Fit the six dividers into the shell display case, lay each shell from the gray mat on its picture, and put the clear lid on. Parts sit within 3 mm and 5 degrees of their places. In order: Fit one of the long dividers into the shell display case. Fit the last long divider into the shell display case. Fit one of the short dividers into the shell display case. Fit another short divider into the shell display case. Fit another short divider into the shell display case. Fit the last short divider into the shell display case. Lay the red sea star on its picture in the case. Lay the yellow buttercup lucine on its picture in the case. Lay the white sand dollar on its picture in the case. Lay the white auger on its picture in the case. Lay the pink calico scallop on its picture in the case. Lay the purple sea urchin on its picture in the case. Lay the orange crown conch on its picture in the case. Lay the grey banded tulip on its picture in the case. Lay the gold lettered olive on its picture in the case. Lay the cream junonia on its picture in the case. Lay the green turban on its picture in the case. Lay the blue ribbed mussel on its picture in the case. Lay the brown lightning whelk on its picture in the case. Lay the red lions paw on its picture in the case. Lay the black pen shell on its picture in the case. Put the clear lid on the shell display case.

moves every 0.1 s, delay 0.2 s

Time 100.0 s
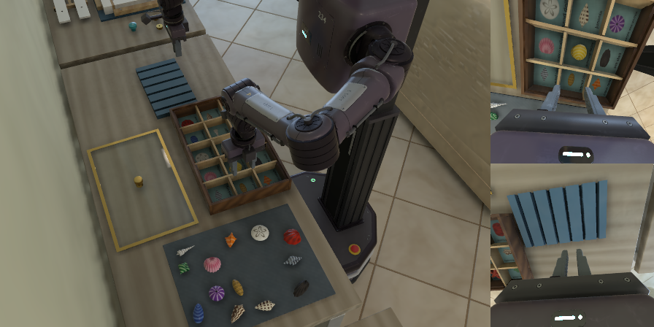C552 R439767584500600500462500592016e491677632 L498775462499600500586500550054e537677406

L518501445499489500500
L516503452499491500500
L513507462500493500500
L509513475500496500500
L505516487499498500500
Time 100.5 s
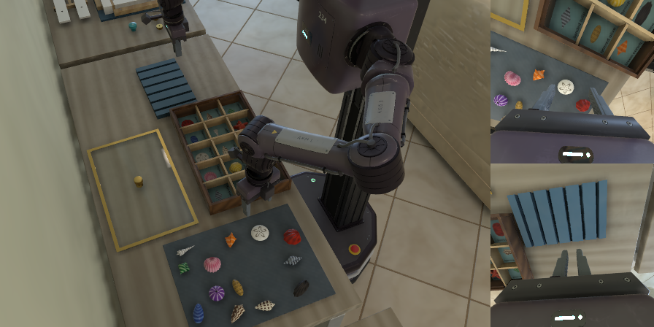C552 R439767584500600500462500592016e491677632 L509775432500600500574500567066e564676394

L502513495
L501509500
hold
L501500500
hold
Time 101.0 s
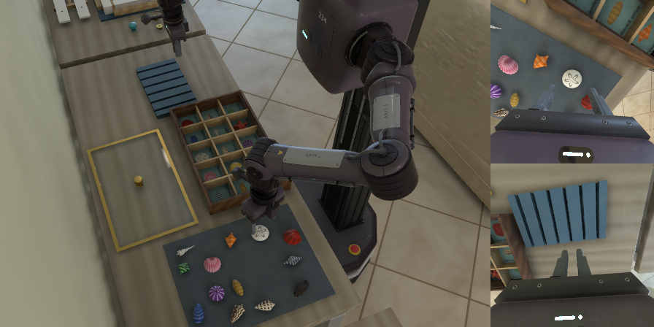C552 R439767584500600500462500592016e491677632 L511782425500600500571500570066e568678393

hold
L500506500500499500500
L499512501
L499518501500499500500
L499521500
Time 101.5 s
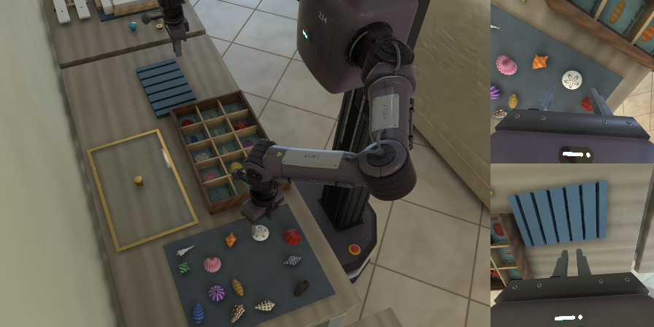C552 R439767584500600500462500592016e491677632 L511784425500600500570500571066e568679393

L501520500
L502517500
L501512500
L501506500
L501502500
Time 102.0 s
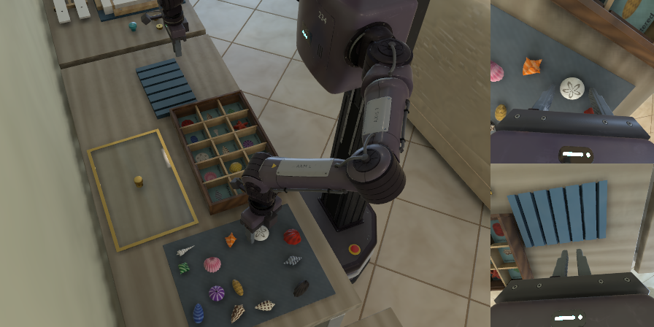C552 R439767584500600500462500592016e491677632 L510795425500600500570500571066e564683394

hold
hold
L501499500501500500480
hold
hold
hold
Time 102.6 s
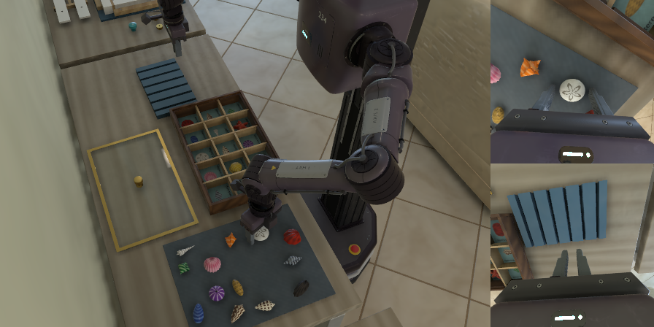C552 R439767584500600500462500592016e491677632 L510796425500600500570500571066e563684394

hold
hold
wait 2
L501492500e498494500
L501482501
L500471502
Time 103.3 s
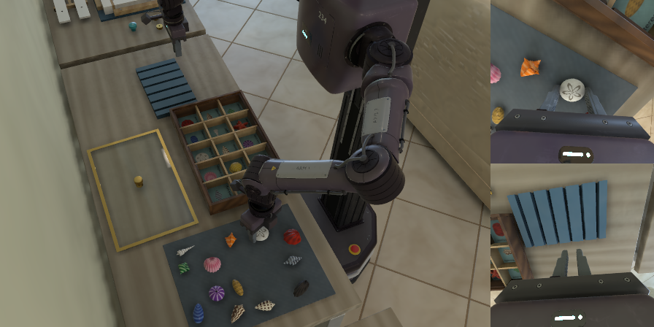C552 R439767584500600500462500592016e491677632 L510796425500600501570500571048e563684394

L498465505500499500500
L491465517500497500500
L482469530500495500500
L474478542499493500500
L469488550499492500500
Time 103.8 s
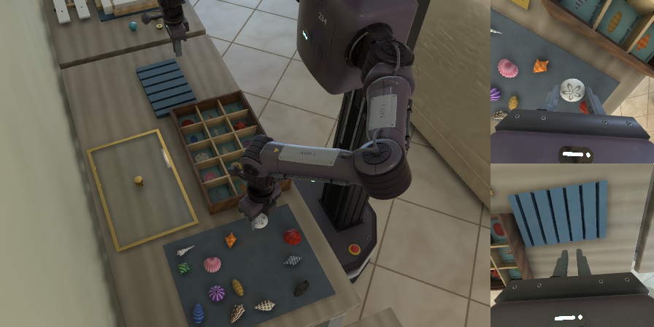C552 R439767584500600500462500592016e491678632 L508781429500600501568500573048e564678394

L468495553500492500500e443500528
L468498553501492500500e445501534
L468499552500492500500
L469500553500491500500
L469500553501491501500
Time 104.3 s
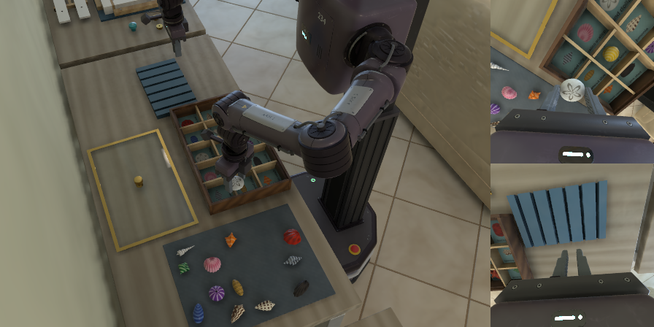C552 R438767584500600500462500592016e491677632 L490774455500600500557500582048e537676406

Re497500497 L469500551501492501500e463497548
L472505546500493500500e467497549
L476510540500494501500e475506544
L484518528500496501500
L490520516500497501500
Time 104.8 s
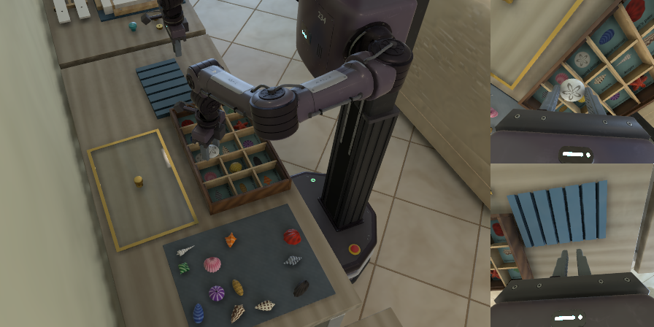C552 R439767584500600500462500592016e491677632 L472775484500600500543500590048e514678430

L496517507
L500510501
L502504499
hold
hold
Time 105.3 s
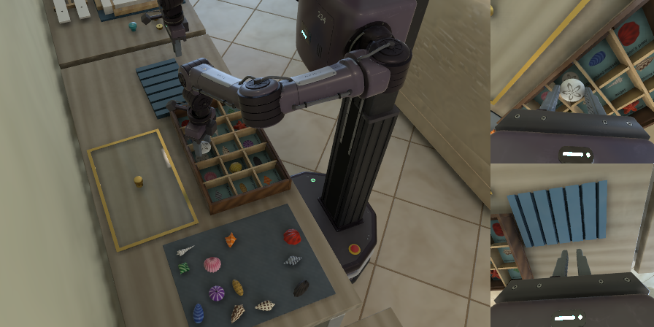C552 R439767584500600500462500592016e491677632 L466784493500600500538500592048e509684441

hold
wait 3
L501500499
hold
L502502499
L502504499
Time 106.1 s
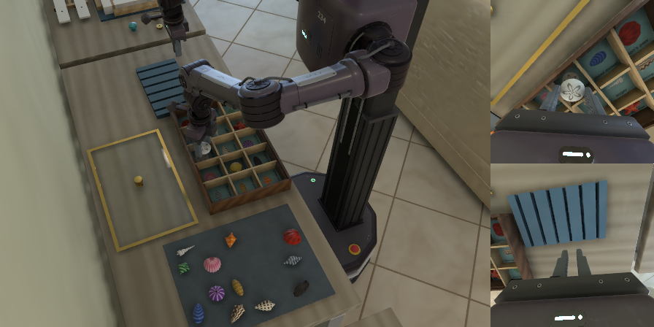C552 R439767584500600500462500592016e491677632 L466785493500600500539500592048e509684441

L501504499
L501504500
L502504500
L502504499
L501504499
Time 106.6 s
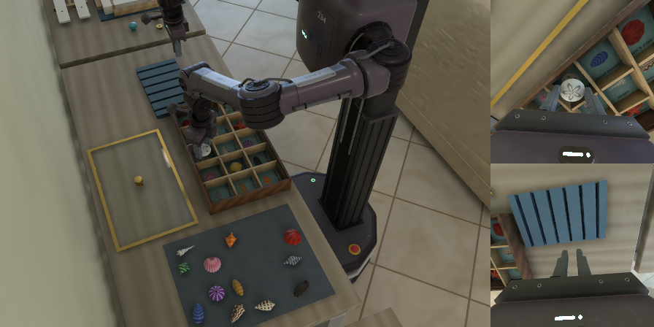C552 R439767584500600500462500592016e491677632 L466787493500600500539500592048e509685441

L501504500
L501504500
L501504499
L502504499
L502504500
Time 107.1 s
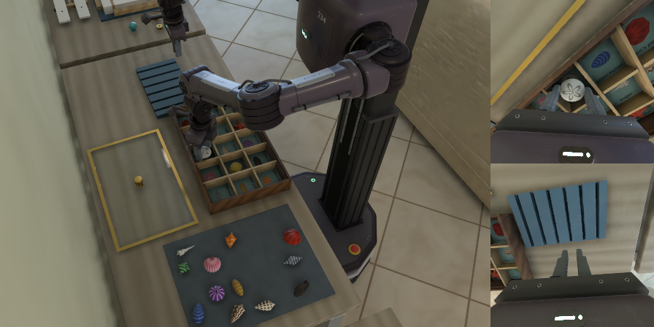C552 R439767584500600500462500592016e491677632 L466790493500600500539500592048e509687442

L502504500
L501504499
L501504499
L502504500
L502503500500500500508
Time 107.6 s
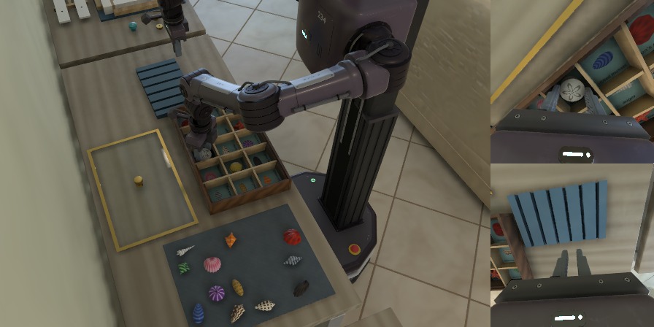C552 R439767584500600500462500592016e491677632 L466793492500600500539500592048e509688443

hold
hold
hold
hold
hold
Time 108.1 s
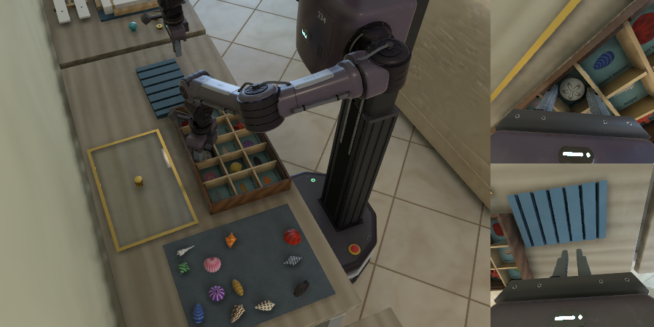C552 R439767584500600500462500592016e491677632 L466794493500600500539500592056e509689443

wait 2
L501492499
L501483499
L501473499
L502467497500499500500
L500467487500496500500
L498473474500491500474
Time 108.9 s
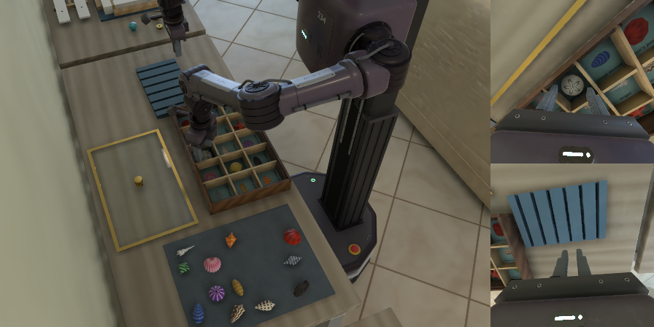C552 R439767584500600500462500592016e491677632 L466787492500600500539500592056e509685441

Re498500498 L497482459501486500500e511487475
L495491447501481500500e514484472
L494496440500479500500
L494499439500479500500
L494500438500478500500
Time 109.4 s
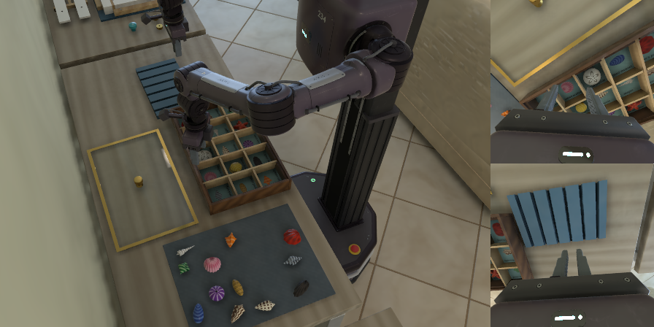C552 R439767584500600500462500592016e491677632 L464775475500600501518500598048e515676429

L494499439500478500500
L494499439499479500500
L494500439499479500500
L494500440500479500500
L494500442500480500500
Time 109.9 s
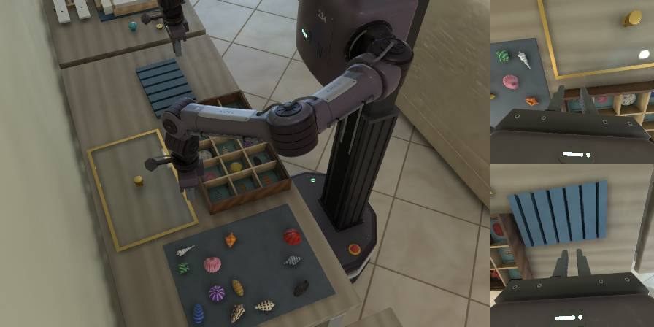C552 R439767584500600500462500592016e491677632 L461774441500600500477500597030e525677416

L496502451500483500500
L497506461500486500500
L498512475499491500500
L499516487499495501500
L501513495
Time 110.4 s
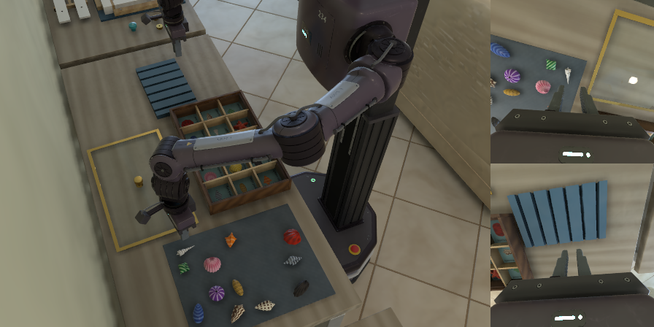C552 R439767584500600500462500592016e491677632 L458776412500600501444500583030e527680413

L502509499500500500500
hold
hold
L502500500
hold
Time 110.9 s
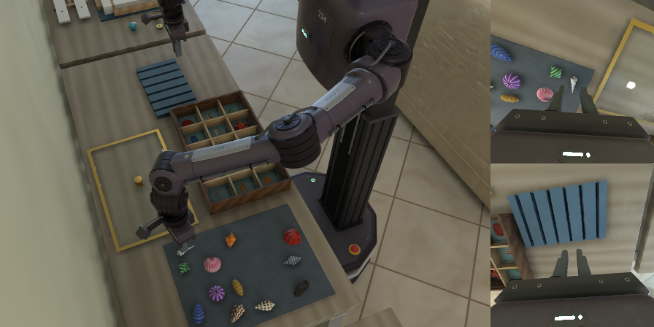C552 R439767584500600500462500592016e491677632 L457782408500600500441500580030e526684415

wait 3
L503499500
hold
L502499500
hold
hold
L501505501500500500503
L500512502
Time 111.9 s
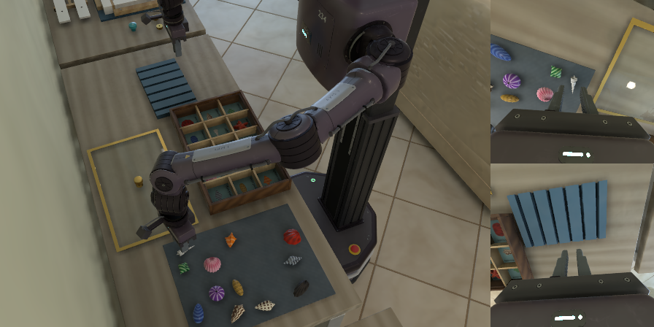C552 R439767584500600500462500592016e491677632 L458782408500600500441500581030e526684415

L501518501500501500500
L501520500
L501520500
L502517500
L502512500
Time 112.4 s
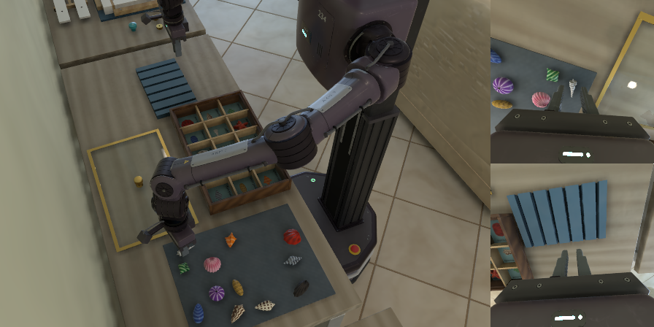C552 R439767584500600500462500592016e491677632 L457790409500600500441500581033e524688418

L502506500
hold
L502500500
L502499499500500500480
hold
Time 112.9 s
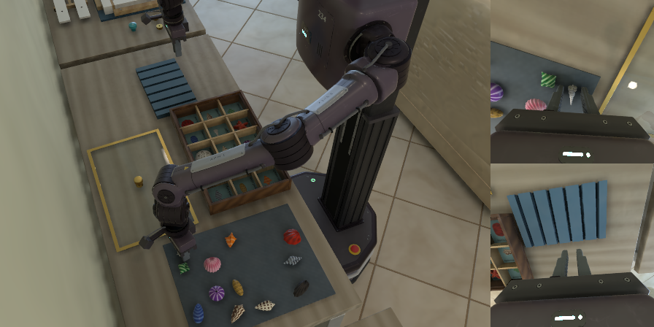C552 R439767584500600500462500592016e491677632 L457796409500600500441500581033e523692420

L502499500
hold
hold
hold
L502499500500500501497
hold
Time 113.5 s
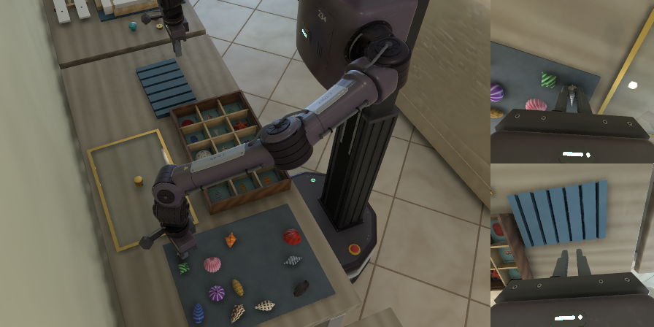C552 R439767584500600500462500592016e491677632 L457796409500600500441500581016e523692420

hold
hold
L502491500
L502481500
L502470502500501500500
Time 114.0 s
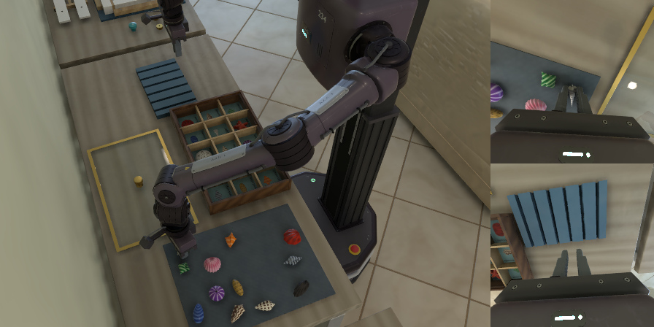C552 R439767584500600500462500592016e491677632 L457796409500600500441500581016e523692420

L504463508500503500500
L507463522500510500500
L510470538500518499500
L511480552500525499500
L512489560501529500500
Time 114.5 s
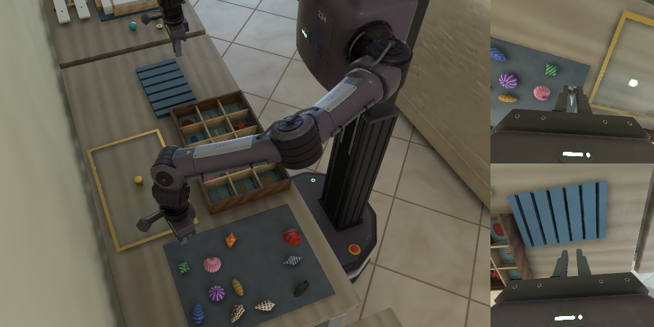C552 R439767584500600500462500592016e491677632 L458780414499600500448500585016e527682413

L513495563501530500500
L513498564500530500500e485492516
L513500563500530500500
L513500563500530500500
L513500563501530500500
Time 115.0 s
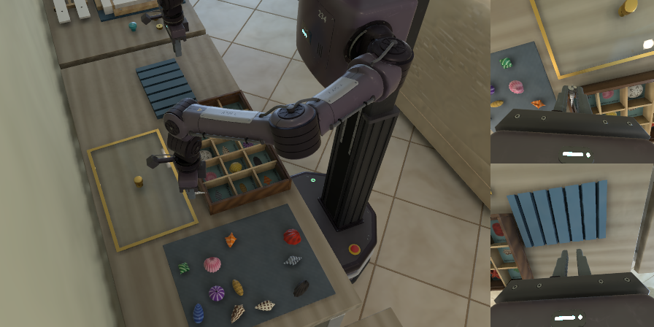C552 R439767584500600500462500592016e491677632 L463774447500600500499500600016e525676416

L513499563501530500500
L513499563500530500500
L513499563500530500500
L513499562500530500500
L513500561500529500500
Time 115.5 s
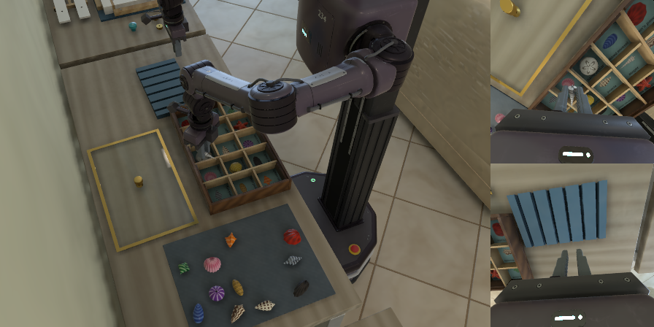C552 R439767584500600500462500592016e491677632 L469774482500600500555500584016e514674432

L512505556501526500500
L511511549501523500500
L508517535500517500500
L505521522500511500500
L503517510
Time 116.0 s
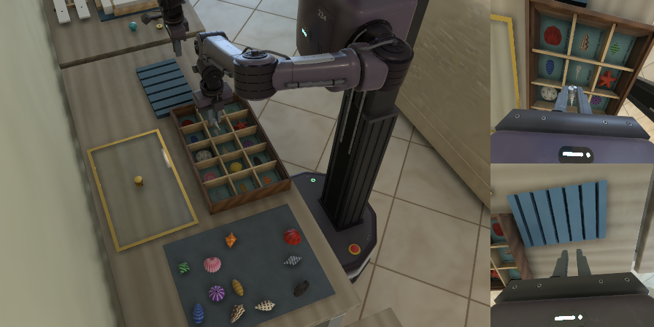C552 R439767585500600500462500592016e491677632 L474777515500600500590500544016e505676455

L502510502501502500500
L502504499
L501501499
L501499500500499501500
hold
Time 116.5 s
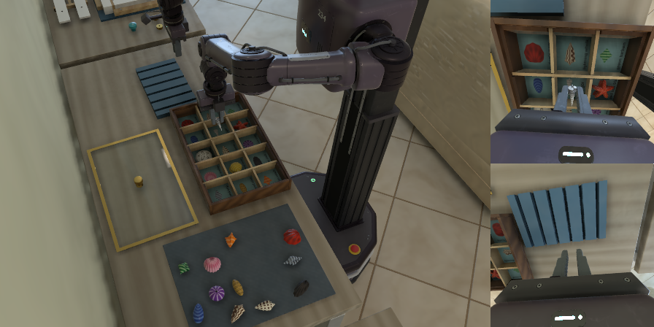C552 R439767584500600500462500592016e491677631 L475785521500600500594499534016e505680462

hold
hold
hold
L501499498
hold
hold
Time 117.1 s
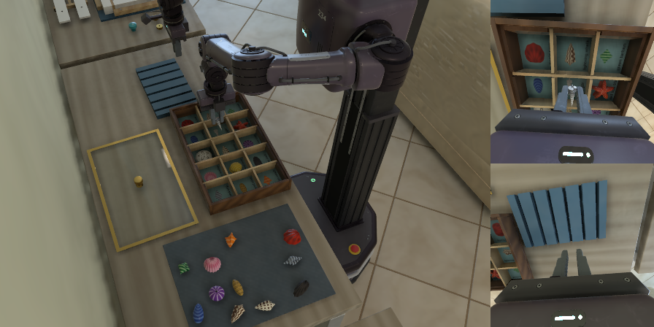C552 R439767584500600500462500592016e491677632 L475785521500600500594500535016e505680462

L501499499
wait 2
L501504499
L501509500
L501513500
L502515499
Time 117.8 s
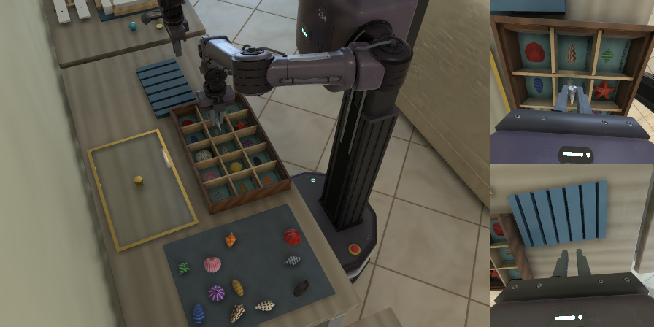C552 R439767584500600500462500592016e491677632 L475786521500600500594500535016e505680462

L502515500
L501513500
L502509499e501513502
L501504499500500500508e501510501
Le501506501
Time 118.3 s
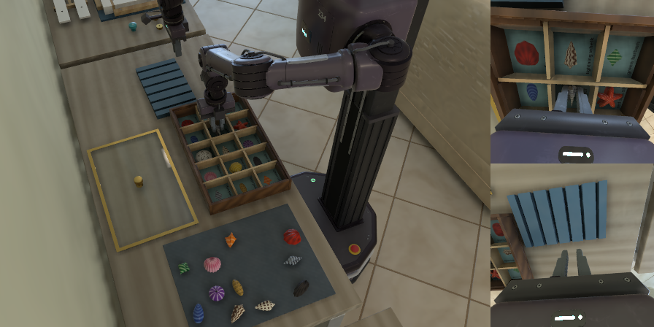C552 R439767584500600500462500592016e491677632 L475794521500600500594500535016e505685464

L501500500
hold
hold
L502499499
hold
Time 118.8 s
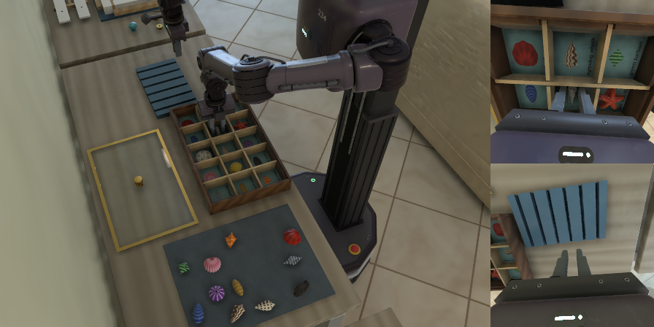C552 R439767584500600500462500592016e491676631 L475795521500600500594500535024e505688464

hold
hold
L501491500
L501481500
L501472499
L502466496500499500500
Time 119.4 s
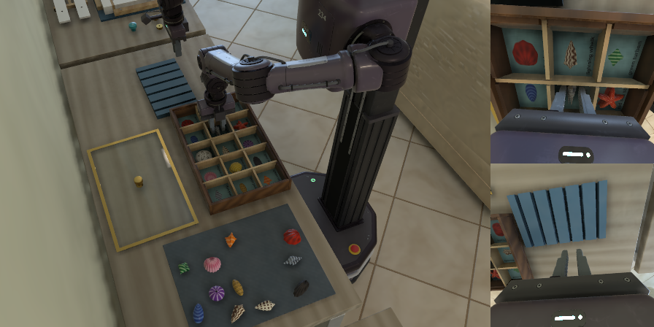C552 R439767584500600500462500592016e491677631 L475793521500600500594500535024e505688464

L502466484500495500500
L502471471500491500528
L501481455500486500500
L501491443500482500500
L502497437500480500500
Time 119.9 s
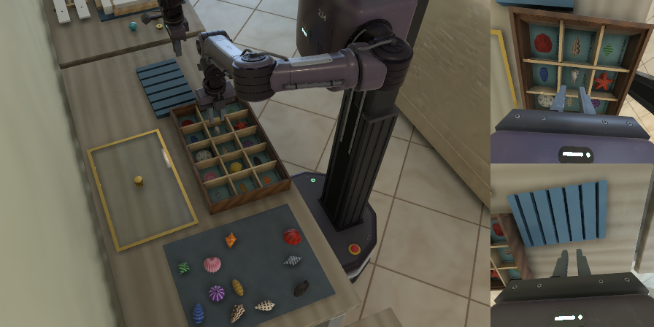C552 R439767585500600500462500592016e491676631 L475777515500600500591500542024e506678453

L502499437500480499500
L502500437500480499500
L502500437500479500500
L502499436500479500500
L501499436500480500500
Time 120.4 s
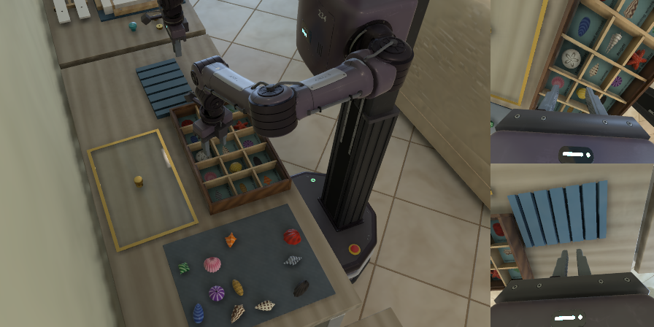C552 R439767584500600500461500592016e491677632 L476775481500600500569500572052e517676426

L501500437499480500500e527498472
L502500437499479500500e525497478
L501499436500479500500e525497480
L501499437500480500500
L502500437500480500500
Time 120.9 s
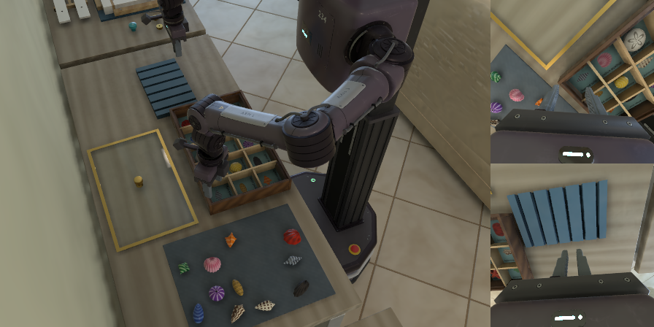C552 R439767584500600500462500592016e491677632 L477775445500600500535500594052e534675408

L502500438500480500500
L502502443499482500500
L502506451499484500500
L502512465500489500500
L501516478500493500500
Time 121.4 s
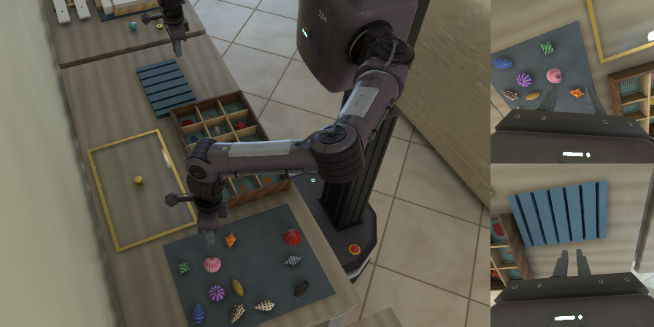C552 R439767584500600500462500592016e491677632 L478775411500600500498500600052e545676401

L500514490
L501509498499499501500
L501504501
hold
hold
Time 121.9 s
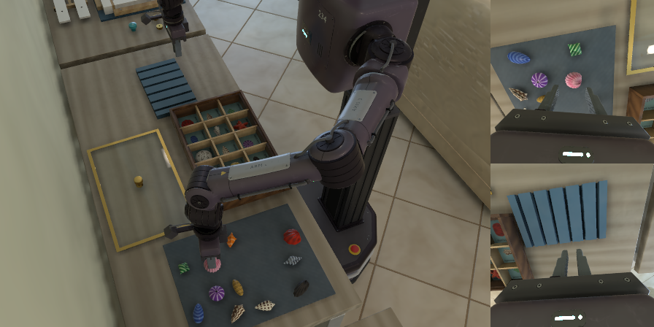C552 R439767584500600500462500592016e491677632 L478782400500600500485500599052e545680401

hold
hold
hold
L501499501
hold
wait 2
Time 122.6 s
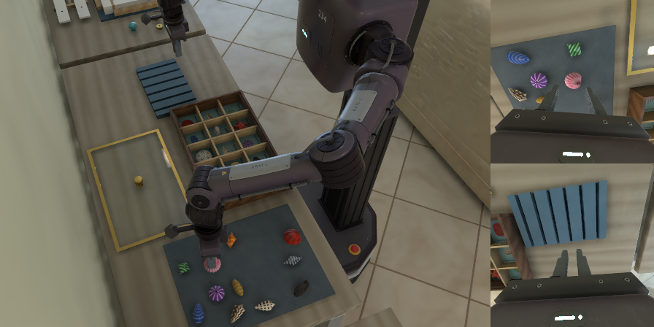C552 R439767584500600500462500592016e491677632 L478782400500600500485500599052e545680401

L502506501
L502513502500499500500
L502518501
L502522501
L502522500
L502518500500500500497
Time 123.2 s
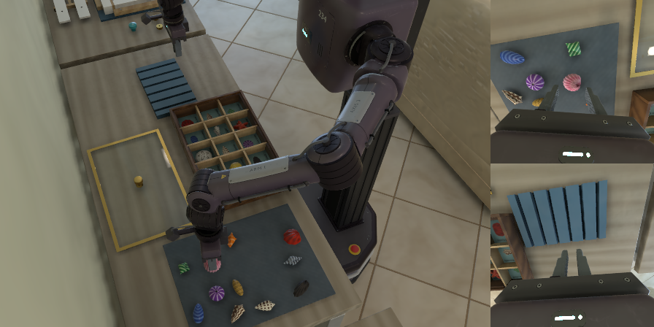C552 R439767584500600500462500592016e491677632 L478787401500600500484500599052e544683401

L502512500
L501507500500500500496
hold
hold
hold
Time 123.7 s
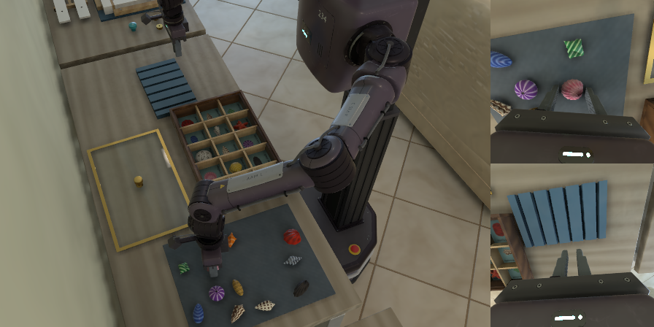C552 R439767584500600500462500592016e491677632 L478796401500600500484500599052e542687403

hold
L501500499500500500497
hold
L502500500500500500497
hold
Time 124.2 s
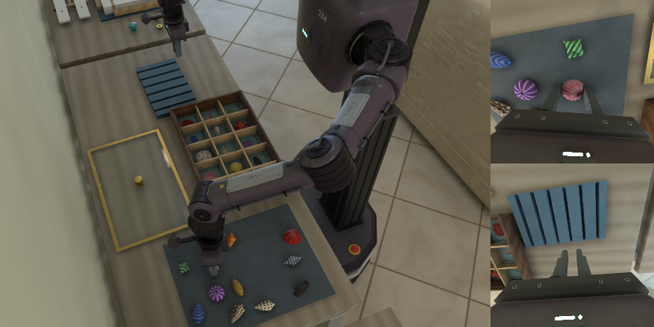C552 R439767584500600500462500592016e491677632 L478796401500600500484500599045e542687403

hold
hold
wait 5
L501503500
L501505500
hold
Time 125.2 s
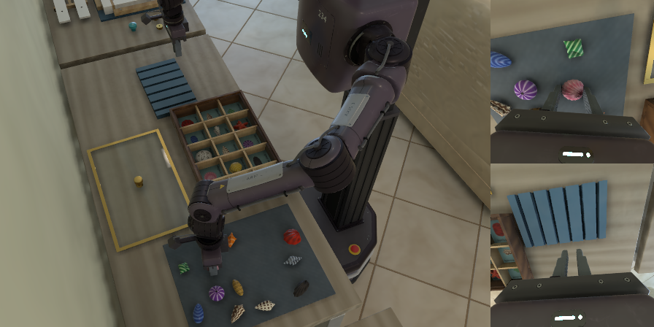C552 R439767584500600500462500592016e491677632 L478796401500600500484500599043e542687403

hold
L502504500
L502502500
L502501500
L502500500
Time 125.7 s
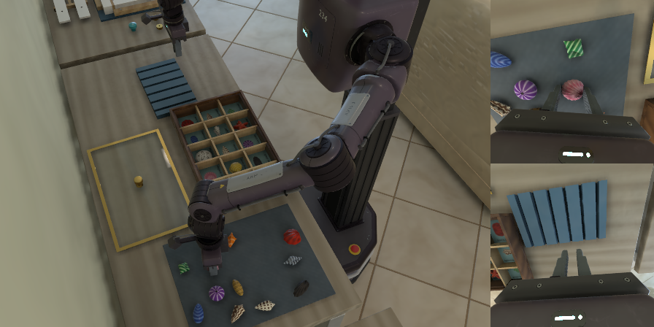C552 R439767584500600500462500592016e491677631 L478796401500600500484500599043e542687403

L501499500
L501498500
L501497500
L501495500
L501489500
L501481500500499501500
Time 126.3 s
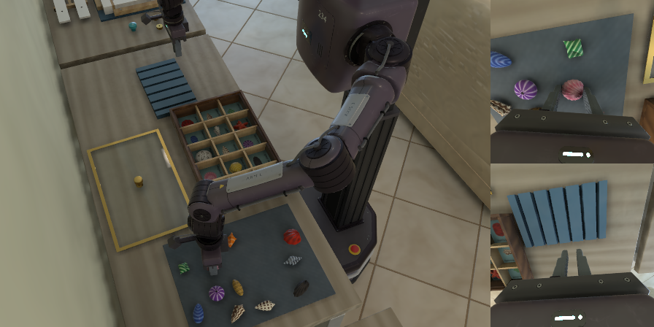C552 R439767584500600500462500592016e491677632 L478796401500600500484500599043e542687403

L501470503500496501500
L501463507500491500500e503483496
L501464515500480500500e502486497
L501470524500468499500e499493500
L500481529500461499500e495499503
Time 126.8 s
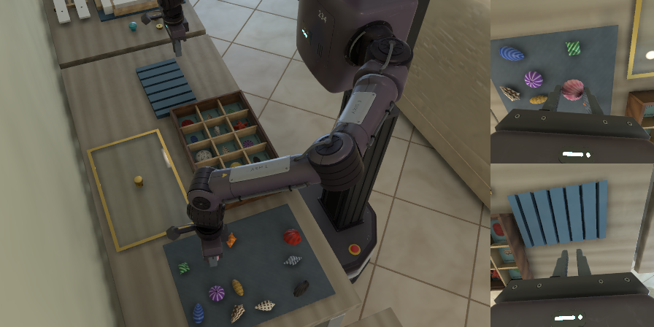C552 R439767584500600500462500592016e491677632 L478783403499600500477500597043e545681401

L499491532500459500500e492503504
L499497533500458500500e490501506
L500498533501457500500e487499506
L500499532501457500500e486497507
L500500532500457500500e486499509
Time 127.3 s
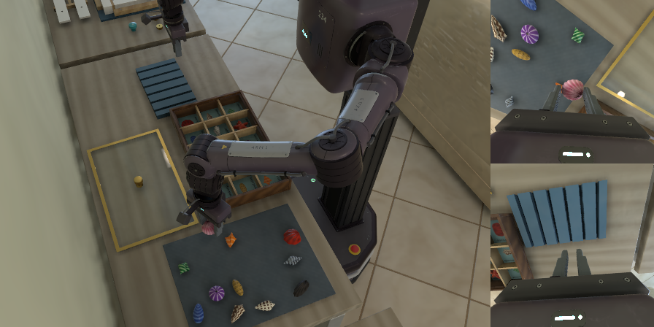C552 R439768584500600500462500592016e491677632 L477774418500600500419500558043e544679401

L500500532500456500500e484499509
L500500532500456500500e485503510
L500499532500457500500e486508510
L500499532500457500500e484502512
Re496500498 L500500532500457500500e483499513
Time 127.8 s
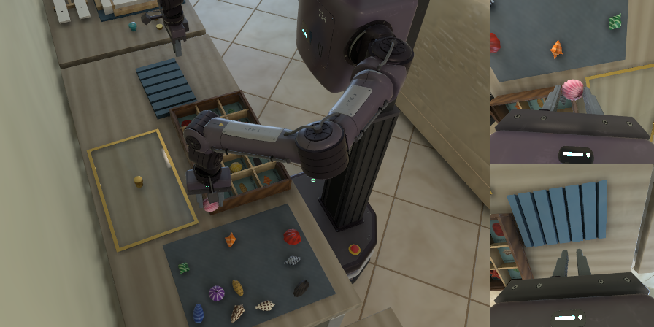C552 R439767584500600500462500592016e491677632 L476774437500600500402500479043e538679405

L499499531501457500500e482497514
L500499532501457500500e483500515
Re498497498 L500499532500457500500e483499517
L500500532500457500500e482501518
Re498502498 L500501531500458500500e483499519
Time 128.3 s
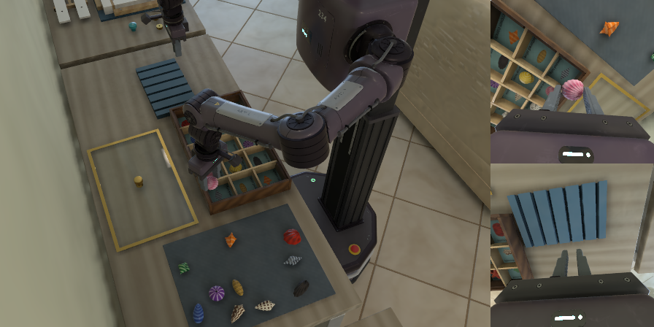C552 R439767584500600500462500592016e491676632 L475774455500600500449500414043e529679412

L501505528500461500500e485503518
L500510525500465500500e487512517
L501518518501474500500e491518513
L501522511501484501500
L501518505500492501500
